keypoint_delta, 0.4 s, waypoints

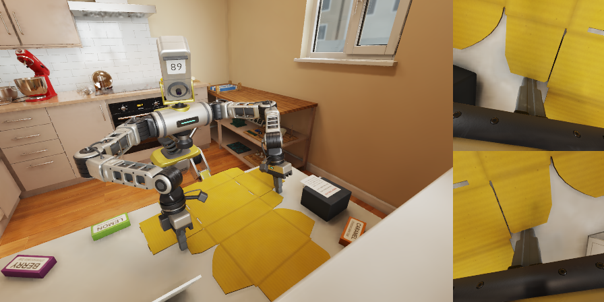R -146 515 410, 10 98 -19, 56 -22 -80, 0. L 191 515 654, 14 98 -15, -56 20 80, 0. Base. Camera 1309, -2 45 89, 100 3 0

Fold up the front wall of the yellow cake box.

R491471504502500504502500504 L516471506499500498498500498 B500500500
